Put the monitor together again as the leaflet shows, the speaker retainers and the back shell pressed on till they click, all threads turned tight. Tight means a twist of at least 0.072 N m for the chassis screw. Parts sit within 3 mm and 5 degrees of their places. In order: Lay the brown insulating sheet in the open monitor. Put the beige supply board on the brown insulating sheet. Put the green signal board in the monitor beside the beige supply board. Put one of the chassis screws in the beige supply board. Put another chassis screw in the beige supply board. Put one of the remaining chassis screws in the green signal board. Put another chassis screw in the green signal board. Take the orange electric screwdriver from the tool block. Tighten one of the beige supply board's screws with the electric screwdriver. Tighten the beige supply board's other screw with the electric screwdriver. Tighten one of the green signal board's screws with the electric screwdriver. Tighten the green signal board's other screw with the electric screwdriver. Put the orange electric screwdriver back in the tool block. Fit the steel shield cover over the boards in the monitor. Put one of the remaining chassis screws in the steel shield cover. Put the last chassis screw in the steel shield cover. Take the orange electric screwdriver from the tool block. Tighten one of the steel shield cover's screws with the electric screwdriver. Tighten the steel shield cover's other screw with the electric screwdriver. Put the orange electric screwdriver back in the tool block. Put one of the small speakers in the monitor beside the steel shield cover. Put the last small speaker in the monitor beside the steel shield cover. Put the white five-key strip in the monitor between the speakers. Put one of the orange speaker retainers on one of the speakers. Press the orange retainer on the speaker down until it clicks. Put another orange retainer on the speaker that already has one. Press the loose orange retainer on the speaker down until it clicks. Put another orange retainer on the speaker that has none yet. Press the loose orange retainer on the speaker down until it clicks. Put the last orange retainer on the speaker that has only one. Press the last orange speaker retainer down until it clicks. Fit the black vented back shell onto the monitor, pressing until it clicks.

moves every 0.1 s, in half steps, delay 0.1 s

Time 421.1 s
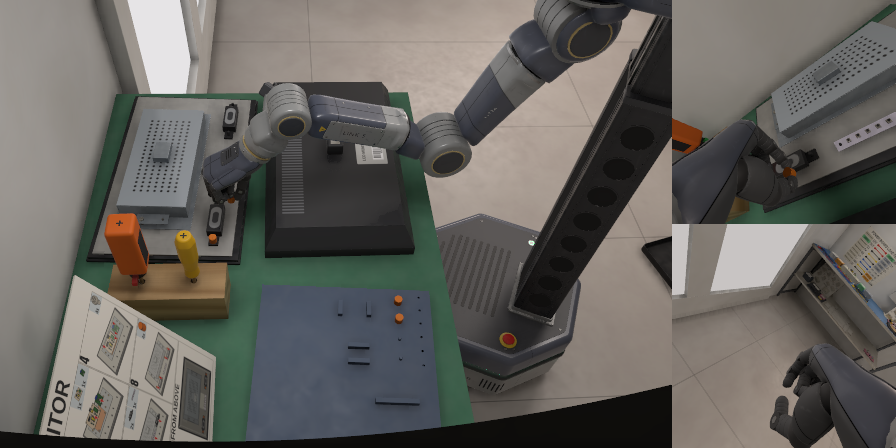C553 R573718686500600500458500591005t518533606i518561608m507543574r490540566l478539560e615685593 L461719430501600499599499510002t515467625i516443626m507457569r490459561l478460555e559696443

L471522523501516502500
L487512509
hold
hold
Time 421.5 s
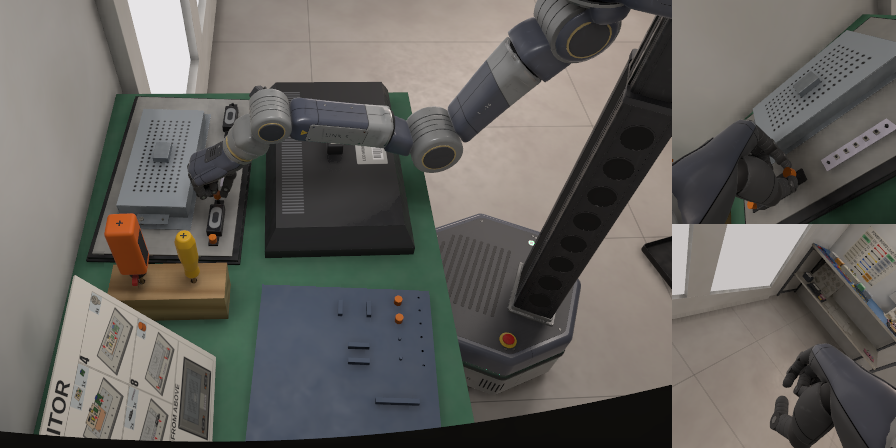C553 R573718686500600500458500591005t518533606i518561608m507543574r490540566l478539560e615685593 L455724435500600500600500500002t515467625i516443626m507457569r490459561l478460555e555693443

hold
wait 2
L502500499
L502506501
L500510500
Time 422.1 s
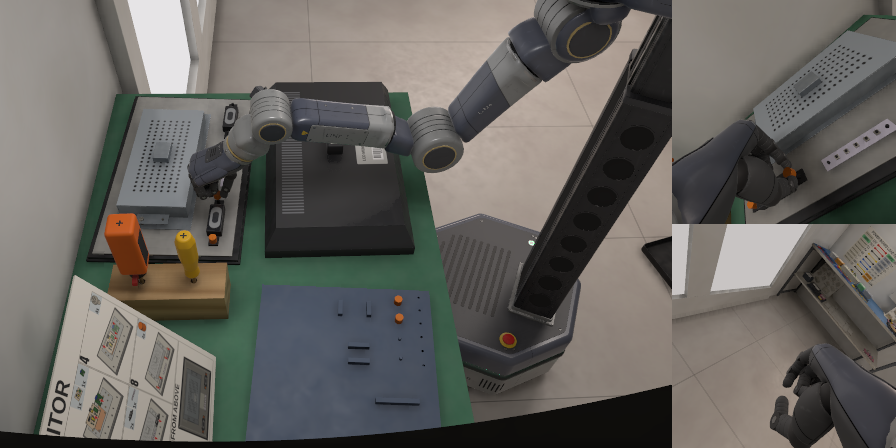C553 R573718686500600500458500591005t518533606i518561608m507543574r490540566l478539560e615685593 L455724435500600500600500500002t515467625i516443626m507457569r490459561l478460555e556693443

L501510498
L502508499
L502510499
L502510499
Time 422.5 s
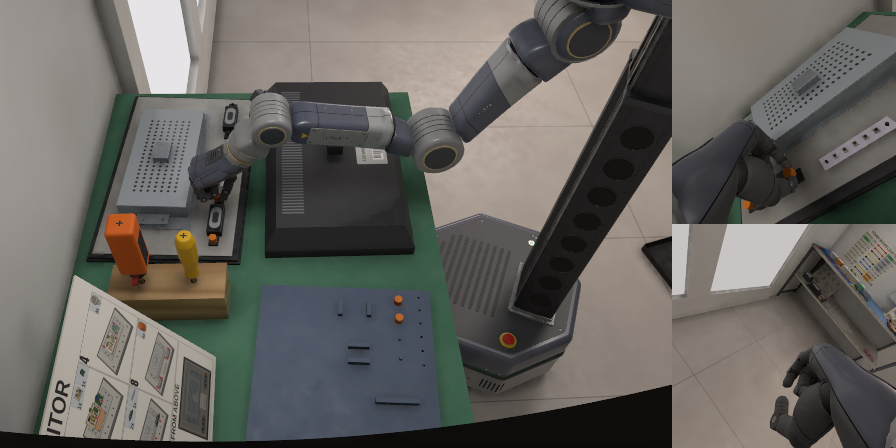C553 R573718686500600500458500591005t518533606i518561608m507543574r490540566l478539560e615685593 L455726435500600500600500500002t515467625i516443626m507457569r490459561l478460555e556693443

L502510499
L502508499
hold
hold
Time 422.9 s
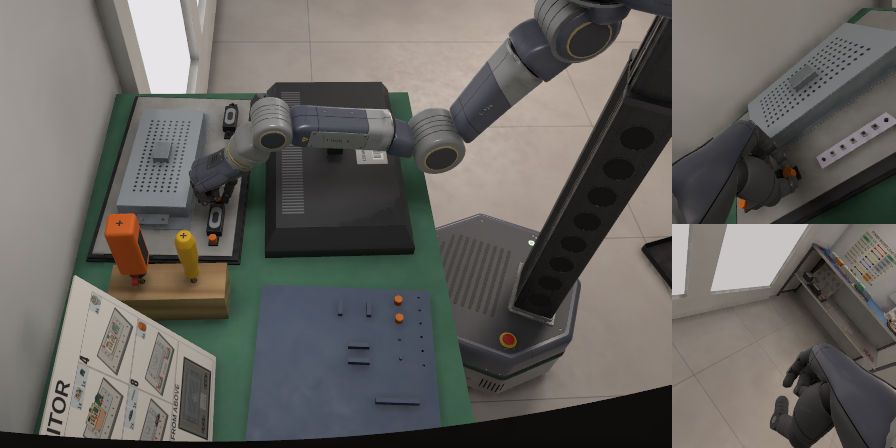C553 R573718686500600500458500591005t518533606i518561608m507543574r490540566l478539560e615685593 L455728435500600500600500500002t515467625i516443626m507457569r490459561l478460555e556694443

hold
Lt501497499i501503499
Lt500501500i500501500
Lt500501500i500498500
Lt500503500i500497500
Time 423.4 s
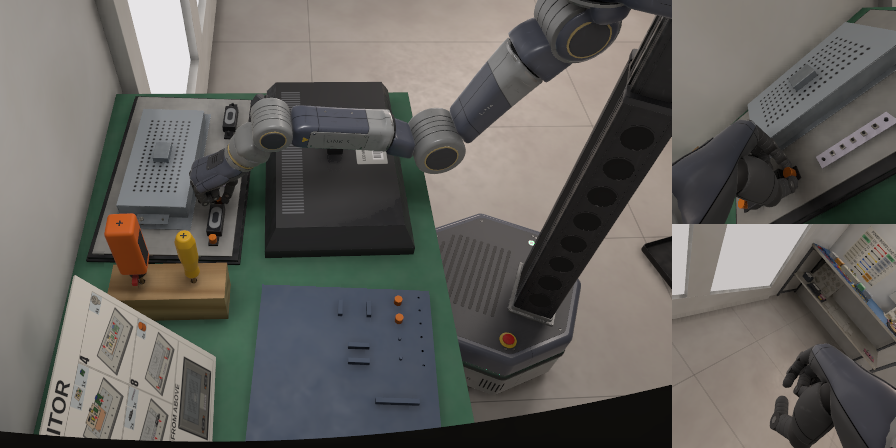C553 R573718686500600500458500591005t518533606i518561608m507543574r490540566l478539560e615685593 L455728435500600500600500500003t515468625i516443626m507457569r490459561l478460555e557694443

Lt500504500i499496500
Lt500506500i499492500m500500501r500500501l500500501
Lt500503499i499494499m500500502r500500502l500501502
Lt500500499l501501503
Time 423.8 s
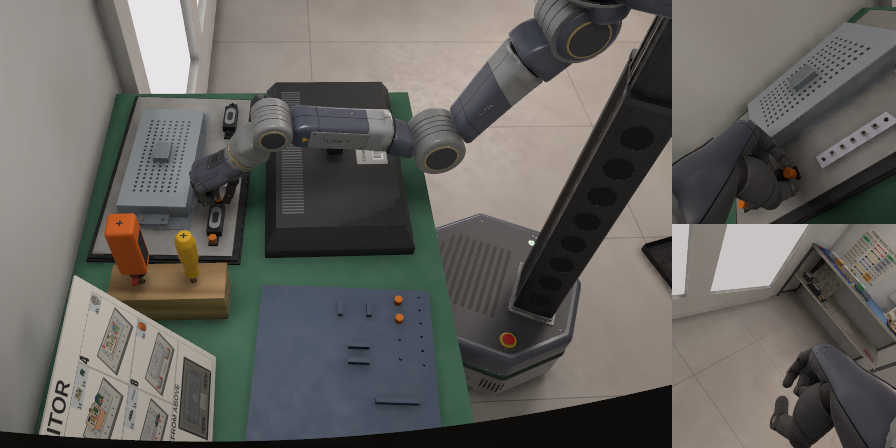C553 R573718686500600500458500591005t518533606i518561608m507543574r490540566l478539560e615685593 L455728435500600500600500500010t515472625i515438626m507456569r490459561l478460555e557694443

Lt500499500m500500502r500500502
Lt500499500m500500502r500500502
L500494500m500500502r500500502l500500502
L500486500m499500502r500500502
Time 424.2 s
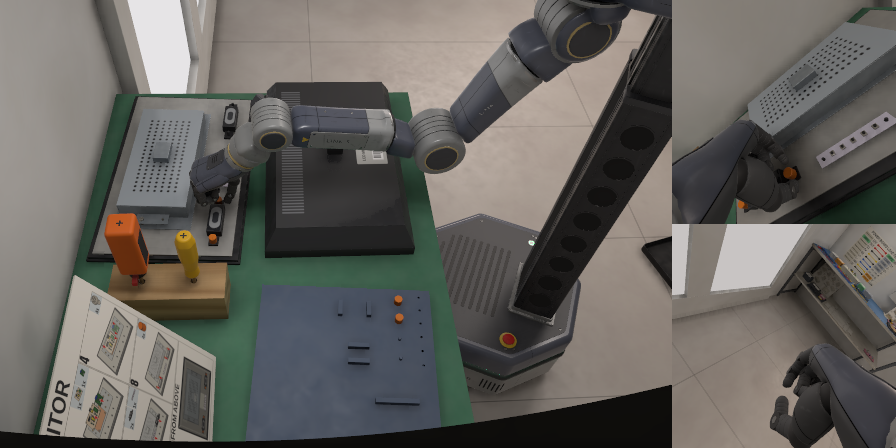C553 R573718686500600500458500591005t518533606i518561608m507543574r490540566l478539560e615685593 L455728435500600500600500500012t515472624i515434625m507457572r490459564l479461558e557694443

L502482499m499500502
L505480497i500501500
L505484497m500500501
hold
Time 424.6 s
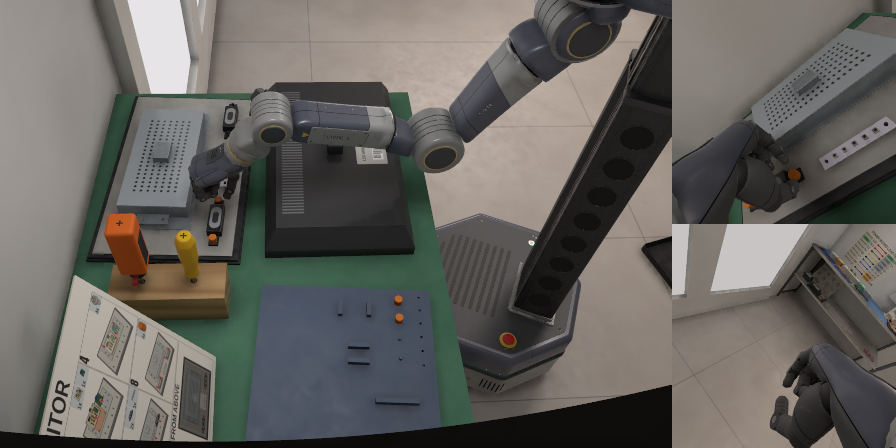C553 R573718686500600500458500591005t518533606i518561608m507543574r490540566l478539560e615685593 L456724435500600500600500500011t515472624i515434625m506457574r490459566l479461560e556693443

hold
Lt500496500i500504500
Li500505500
L502498499t500496500
Lt500496500i501505500
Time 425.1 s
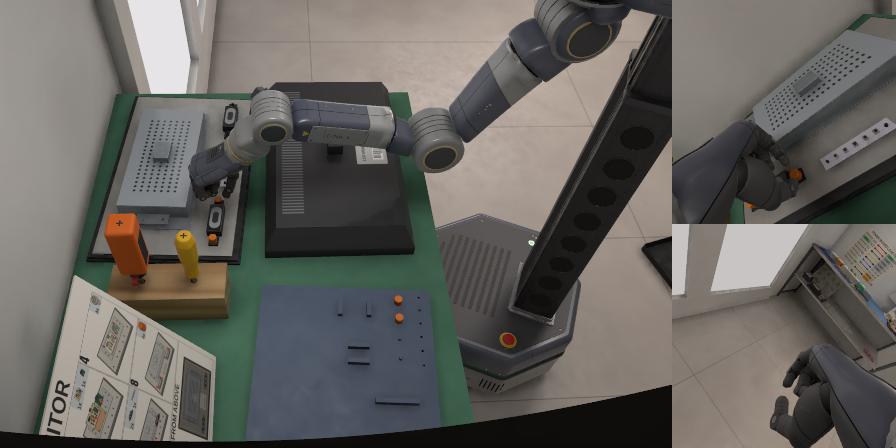C553 R573718686500600500458500591005t518533606i518561608m507543574r490540566l478539560e615685593 L456724435500600500600500500007t515469624i515437626m506457574r490459566l479461560e556693443

Lt500496500i501505500
Lt500496500i501505500
Lt499496500i500505500
Lt499496500i500505500
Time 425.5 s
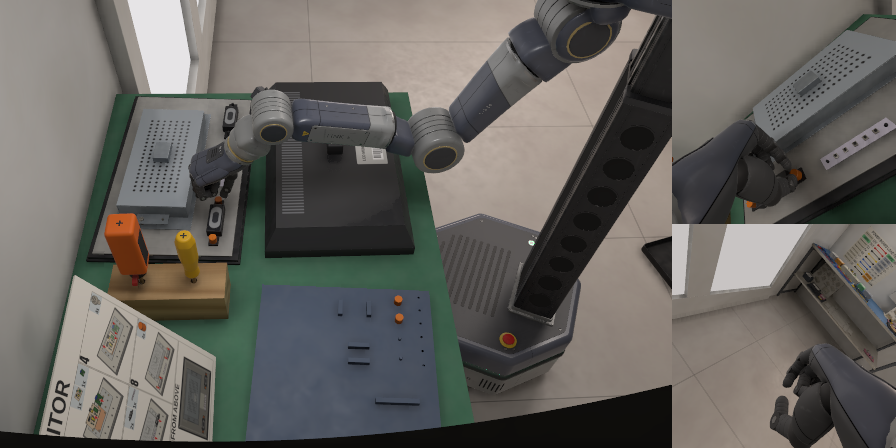C553 R573718686500600500458500591005t518533606i518561608m507543574r490540566l478539560e615685593 L456724435500600500600500500000t515465624i516443626m506457574r490459566l479461560e556693443

Lt500496500i501505500
Lt500496500
L502500499t500496500
L502506499t501492497i501510496m500500499l500500499
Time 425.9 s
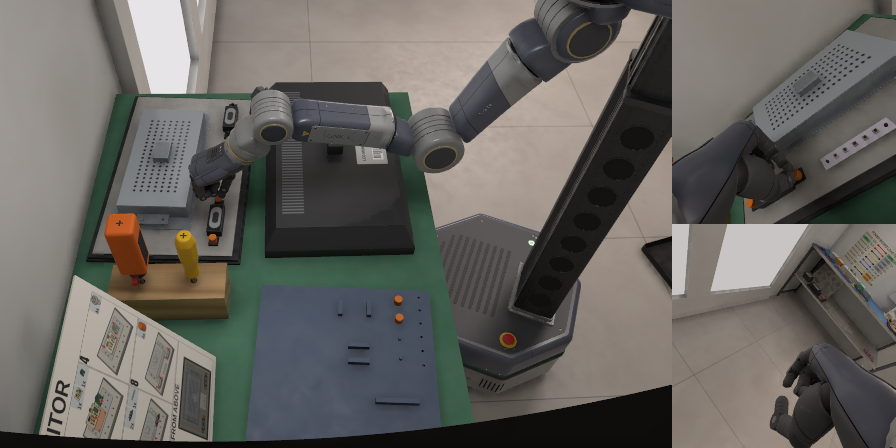C553 R573718686500600500458500591005t518533606i518561608m507543574r490540566l478539560e615685593 L456724435500600500600500500000t515461625i517448626m506457574r490459566l479461560e556693443

L501514498t502480492i503522491m500500497r500500497l500500497
L501516498t501487495i502514494l501500497
L502512499t501496499i501505499m500500497r500500497l501499497
L504516499t502489497i501509497m500500497r500500497l501499498
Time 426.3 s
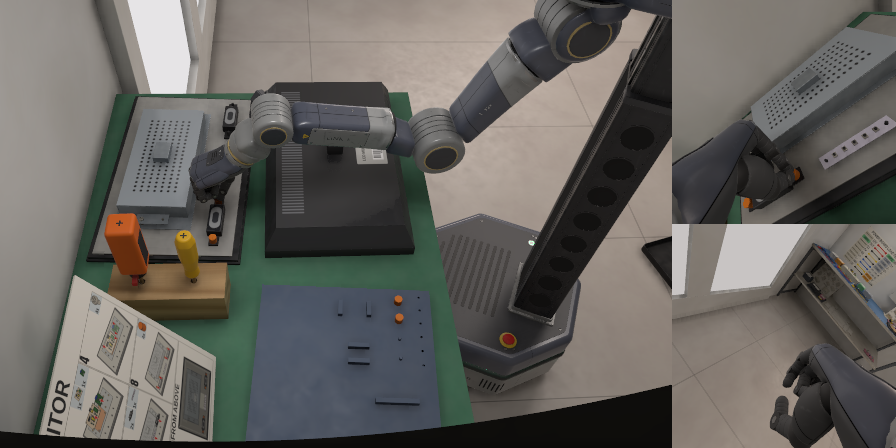C553 R573718686500600500458500591005t518533606i518561608m507543574r490540566l478539560e615685593 L455726435500600500600500500000t514459624i517451625m506457572r490459564l479461557e556693443

L504522499t505471486i506528485m500500497l500500498
Lt506465481i507534480m500500497r500500497l500500498
L503520497t505470485i507531482m500500497r500500497l500500498
Lt505475489i505526487m500500497l500499498
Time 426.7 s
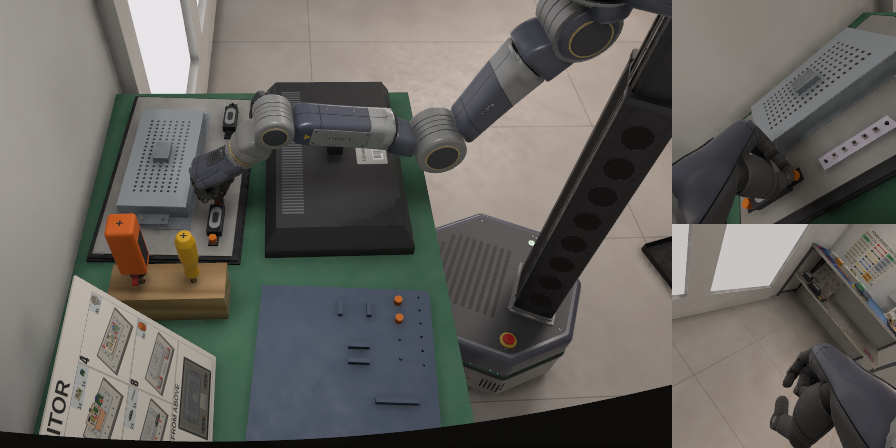C553 R573718686500600500458500591005t518533606i518561608m507543574r490540566l478539560e615685593 L455726435498600500600502501000t513458624i517450625m506457568r490460561l479460555e556694443

Lt504480492i504520491m500499498r500499498
Lt504486495i503515494r499498500
Lt503489497i502511496m500500501r499499501l500500501
L505514497t503488496i502512495m500500502r500500502
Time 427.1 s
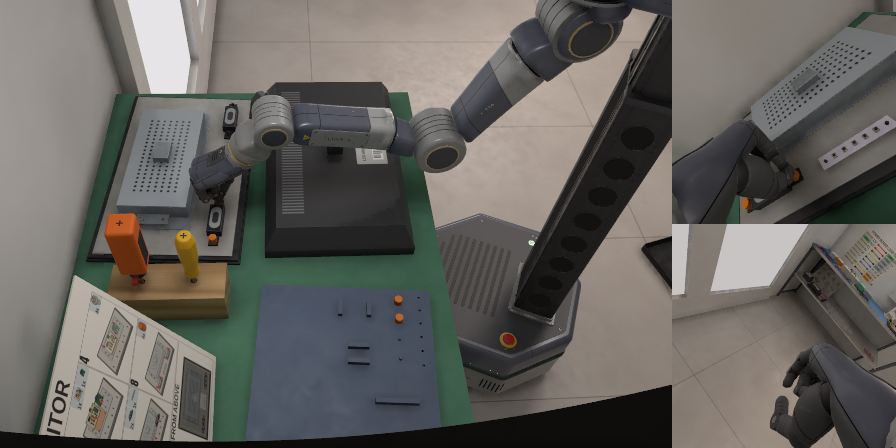C553 R573719686500600500458500591005t518533606i518561608m507543574r490540566l478539560e615685594 L455726435499600500600501500000t513458624i517451625m506456565r490459558l479459553e556694443

L505502497t503498500i500499500m500501504r500501503l501501503
L507486496i500501500m500500504l500500502
L518468488500494500500t503502500i500498500m500500504r500500502l500500502
L532456476500486500500t502508500i499492500m500500504r500500502l500500502
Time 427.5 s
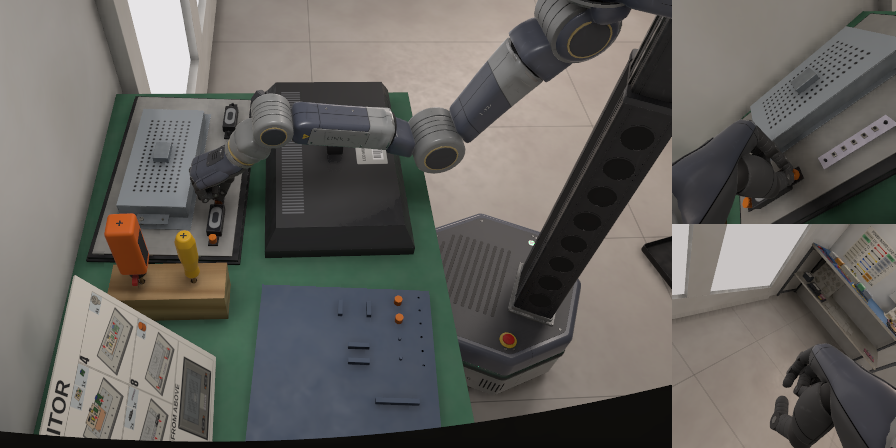C553 R572719686500600500458500591005t518533606i518561608m507543574r490540566l478539560e615685594 L456725435500600500600500500000t513459625i516448626m506457569r490459561l479460555e556694443

L554460461500478500500t501513500i498486500m500500504r500500502
L572466449500470500500r500500502l500500502
L580472443500464500500i499492500r500500502l500500502
L581474439500464500500r500500502
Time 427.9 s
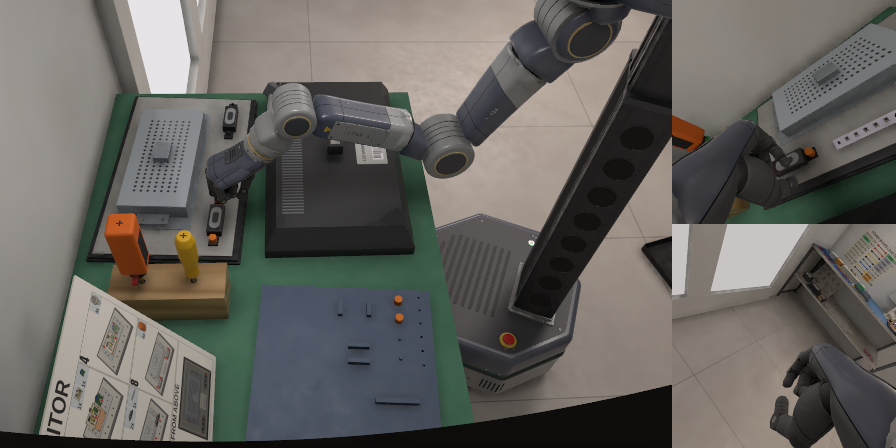C553 R573718686500600500458500591005t518533606i518561608m507543574r490540566l478539560e615685593 L466717428499600500599501516009t515470625i515437626m506456574r490459564l478460557e562697443

L583480440501464498500
L583484440501464498500r500501501l501501501
L584490438501464498500
L585494439501464498500
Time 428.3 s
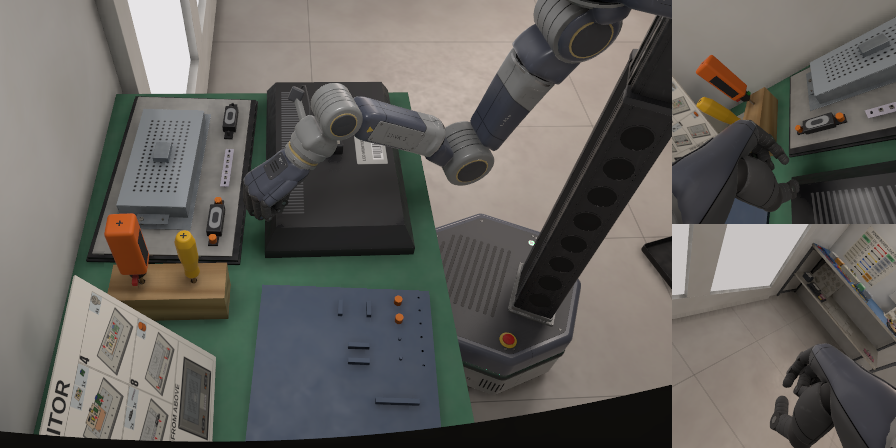C553 R573718686500600500458500591005t518533606i518561608m507543574r490540566l478539560e615685593 L484712415499600500591501542012t515472625i515434626m506456574r490459565l478460559e572702444

L585496439501464498500
L585500439500464500500
L586504437500462500500
L584504438501464498500
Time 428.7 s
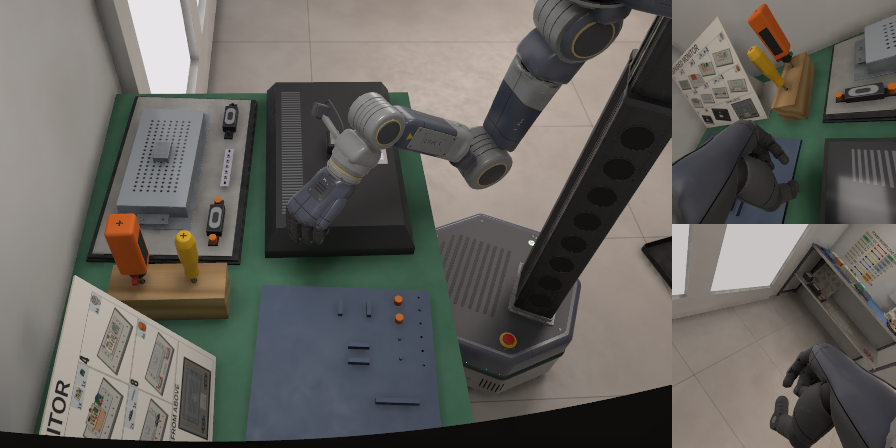C553 R573718686500600500458500591005t518533606i518561608m507543574r490540566l478539560e615685594 L502712402499600500576501565013t515473625i515434626m506456574r490460566l479461560e581705444

L584506438501464498500
L585510440501464498500
L585512439500464500500
L583514440500464500500
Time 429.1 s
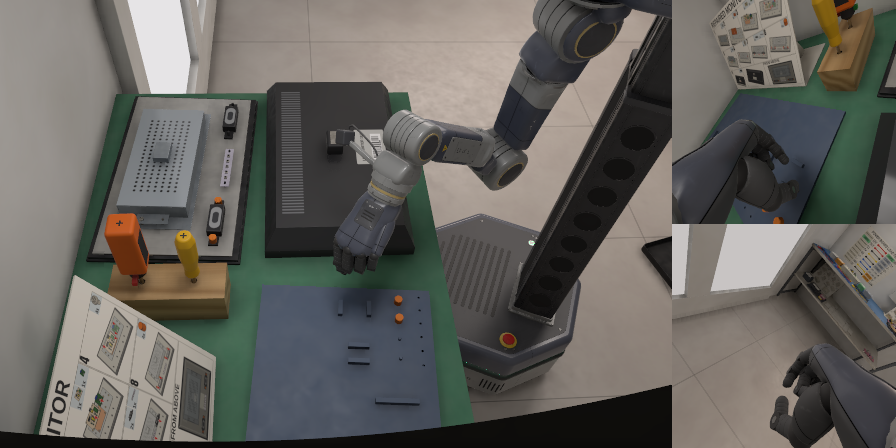C553 R573718686500600500458500591005t518533606i518561608m507543574r490540566l478539560e615685594 L521713389500600500555500584013t515473625i515434626m506456574r490460566l479461560e588707446

L578516443501466498500
L570518449499470498500
L544524467498480499500
L521530485500492500500
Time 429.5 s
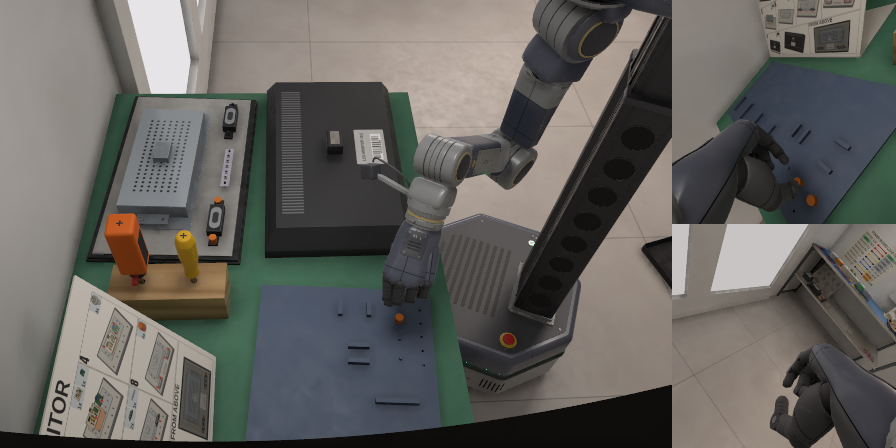C553 R573718686500600500458500591005t518533606i518561608m507543574r490540566l478539560e615685594 L538716376500600500532500595013t515473625i515434626m506456574r490460566l479461560e593708447

L507520496
hold
hold
hold
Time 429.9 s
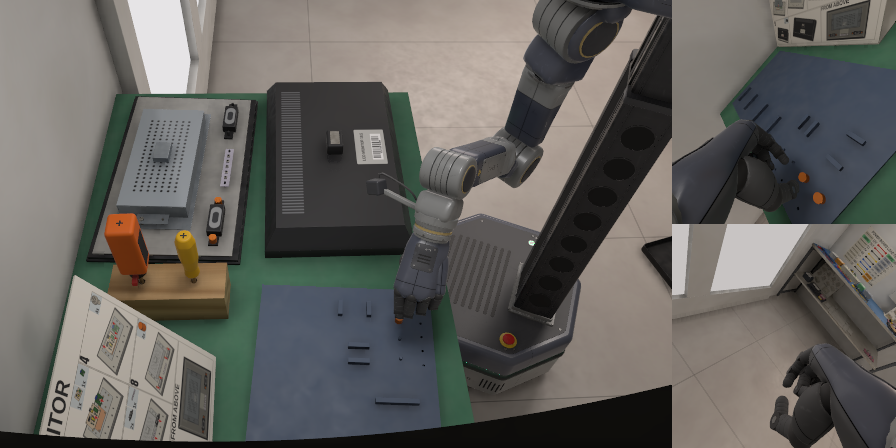C553 R573718686500600500458500591005t518533606i518561608m507543574r490540566l478539560e615685594 L540720375500600500529500596013t515473625i515434626m506456574r490460566l479461560e595708448

L501514498
L501530496
L501538496
L501538498
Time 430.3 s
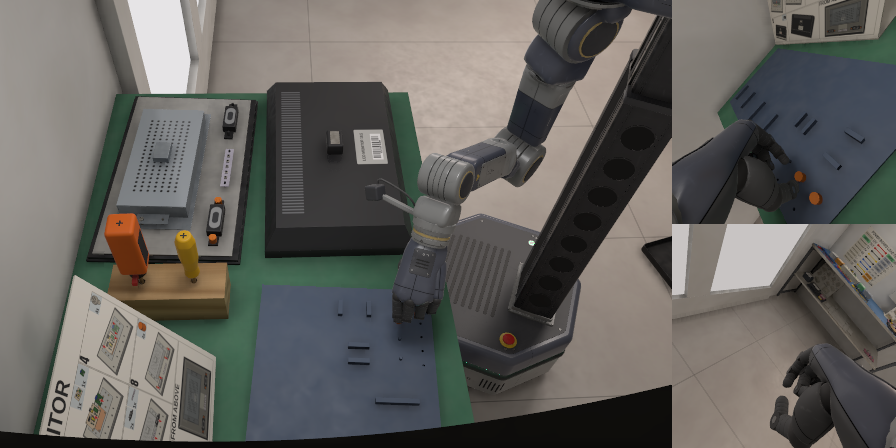C553 R573718686500600500458500591005t518533606i518561608m507543574r490540566l478539560e615685594 L540724374500600500529500596013t515473625i515434626m506456574r490460566l479461560e597708449

L500534500
L500528500
L502516499
hold
